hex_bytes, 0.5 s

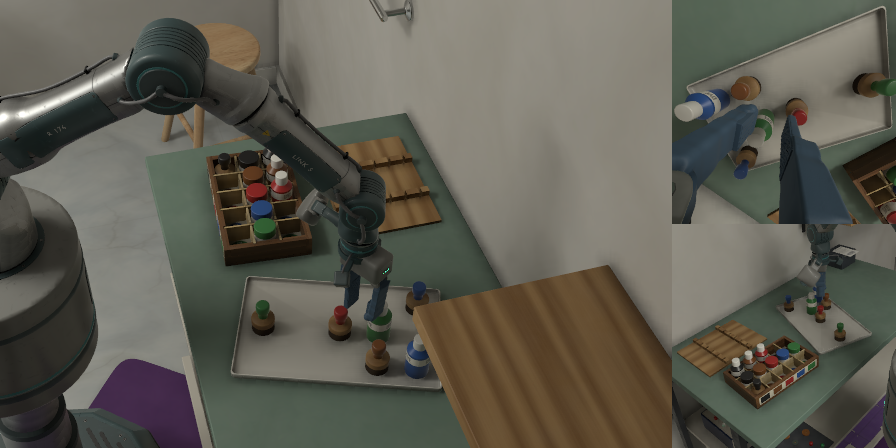R 78 1313 1091, -1 100 0, -76 -1 64, 34. Base. Camera 1432, 3 72 70, 100 -4 0

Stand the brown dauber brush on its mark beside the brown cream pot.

8945759337F980393A9FA800800800
